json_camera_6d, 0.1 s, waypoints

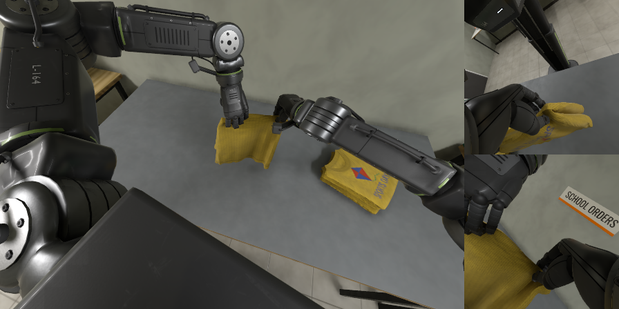R 135 -112 537, -12 26 96, -8 -97 25, 0, tips 13 31 104, 18 44 106, 3 44 106, -11 38 102, -23 40 92. L -9 -103 530, -3 26 97, -25 -94 24, 2, tips 13 -36 103, 20 -51 105, 3 -50 104, -11 -47 103, -23 -48 91. Base. Head 30 55. Camera 684, 0 -57 -82
{"right": {"position": [0.135, -0.112, 0.537], "rotation": [-0.990, 0.047, -0.132, -0.079, -0.966, 0.248], "gripper": 0.000, "thumb": [0.013, 0.031, 0.104], "index": [0.018, 0.044, 0.106], "middle": [0.003, 0.044, 0.106], "ring": [-0.011, 0.038, 0.102], "little": [-0.023, 0.040, 0.092]}, "left": {"position": [-0.009, -0.103, 0.530], "rotation": [-0.969, 0.230, -0.095, -0.246, -0.939, 0.241], "gripper": 0.002, "thumb": [0.013, -0.036, 0.103], "index": [0.020, -0.051, 0.105], "middle": [0.003, -0.050, 0.104], "ring": [-0.011, -0.047, 0.103], "little": [-0.023, -0.048, 0.091]}, "base": [0.000, 0.000, 0.000], "head": [0.523, 0.960]}

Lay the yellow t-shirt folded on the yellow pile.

{"right": {"position": [0.135, -0.111, 0.537], "rotation": [-0.990, 0.047, -0.134, -0.080, -0.964, 0.254], "gripper": 0.000, "thumb": [0.019, 0.071, 0.079], "index": [0.014, 0.018, 0.092], "middle": [0.005, 0.031, 0.098], "ring": [-0.011, 0.038, 0.102], "little": [-0.023, 0.040, 0.092]}, "left": {"position": [-0.010, -0.103, 0.530], "rotation": [-0.968, 0.229, -0.098, -0.247, -0.938, 0.244], "gripper": 0.000, "thumb": [0.019, -0.069, 0.080], "index": [0.017, -0.030, 0.095], "middle": [0.004, -0.041, 0.100], "ring": [-0.010, -0.047, 0.102], "little": [-0.023, -0.048, 0.091]}, "base": [0.025, -0.090, 0.071], "head": [0.512, 0.961]}
